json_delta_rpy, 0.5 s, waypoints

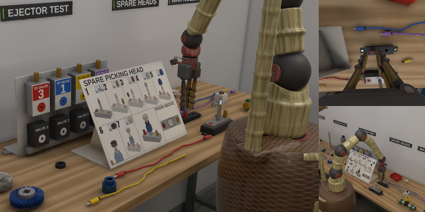R 557 -64 73, 1 -1 -100, 25 -97 1, 28. Base. Camera -799 1128 692, 75 -58 -33, -60 -80 6

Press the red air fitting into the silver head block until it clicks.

{"arm": {"position": {"x": 1.6, "y": -1.2, "z": -18.0}, "rotation": {"roll": 0.0, "pitch": 0.0, "yaw": -0.4}}}
